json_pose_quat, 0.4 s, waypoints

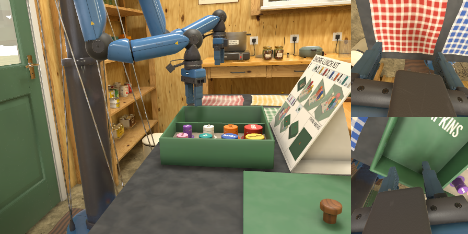R 398 -55 115, 0 0 -100, 76 -65 0, 45. L 387 470 209, 0 0 -100, 0 -100 0, 94. Base. Camera 707 -1084 357, -34 90 -27, 94 34 -5
{"right": {"position": [0.398, -0.055, 0.115], "rotation": [0.000, -0.908, -0.420, 0.002], "gripper": 0.045}, "left": {"position": [0.387, 0.470, 0.209], "rotation": [0.001, 1.000, 0.000, 0.000], "gripper": 0.094}, "base": [0.000, 0.000, 0.000]}

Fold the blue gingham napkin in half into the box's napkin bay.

{"right": {"position": [0.398, -0.057, 0.114], "rotation": [0.001, -0.908, -0.420, 0.001]}, "left": {"position": [0.387, 0.468, 0.210], "rotation": [0.000, 1.000, 0.000, 0.000]}, "base": [0.002, 0.069, -0.046]}
